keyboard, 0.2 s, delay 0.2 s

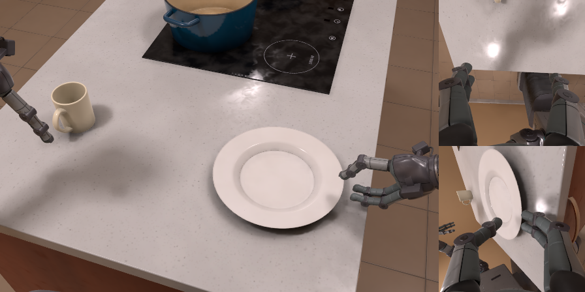R 242 689 520, -72 61 32, 56 79 -25, 32, tips 0 -25 146, 12 24 147, -12 24 147. L -379 545 548, 0 100 0, 95 0 -32, 126, tips 0 75 145, 12 -74 147, -12 -74 147. Camera 753, -2 74 67, 100 2 0

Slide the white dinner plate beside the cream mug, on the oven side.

R> a5 f12 w2 x14 thumb 0 3 -1 index 0 -1 -1 middle 0 -1 -1
